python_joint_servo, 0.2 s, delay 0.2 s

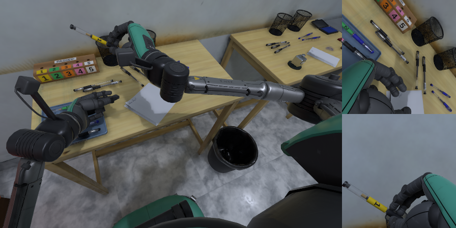R joints 58 54 -66 131 -18 -59 123, 554 -64 980, 67 56 -49, 73 -38 56, 6, tips 15 35 124, 24 57 125, 7 56 125, -10 41 62, -21 40 56. L joints 8 14 -25 127 15 -59 104, 487 -15 862, 31 -92 -25, -77 -40 50, 24, tips 15 -27 125, 24 -66 126, 6 -66 125, -10 -40 66, -22 -39 60. Torso joints 195. Base. Head -24 46. Camera 151 -33 1229, 49 -28 -83, -40 -91 8
right.servo_j([1.011, 0.948, -1.153, 2.288, -0.321, -1.022, 2.142])
right.gripper.move(0.006)
right.move_thumb(0.015, 0.035, 0.124)
right.move_index(0.024, 0.057, 0.125)
right.move_middle(0.007, 0.056, 0.125)
right.move_ring(-0.010, 0.041, 0.062)
right.move_little(-0.021, 0.040, 0.056)
left.servo_j([0.148, 0.240, -0.435, 2.218, 0.270, -1.027, 1.824])
left.gripper.move(0.024)
left.move_thumb(0.015, -0.027, 0.125)
left.move_index(0.024, -0.066, 0.126)
left.move_middle(0.006, -0.066, 0.125)
left.move_ring(-0.010, -0.040, 0.066)
left.move_little(-0.022, -0.039, 0.060)
torso.move(0.195)
base.move(0.000, 0.000, 0.000)
head.move(-0.418, 0.805)

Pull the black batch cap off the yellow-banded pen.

right.servo_j([0.890, 0.961, -1.047, 2.287, -0.053, -1.091, 2.460])
right.gripper.move(0.000)
right.move_thumb(0.015, 0.039, 0.123)
right.move_index(0.024, 0.055, 0.125)
right.move_middle(0.006, 0.054, 0.124)
left.servo_j([0.151, 0.239, -0.434, 2.222, 0.270, -1.033, 1.825])
left.move_thumb(0.015, -0.027, 0.124)
left.move_ring(-0.011, -0.040, 0.066)
left.move_little(-0.020, -0.039, 0.060)
torso.move(0.193)
head.move(-0.417, 0.803)
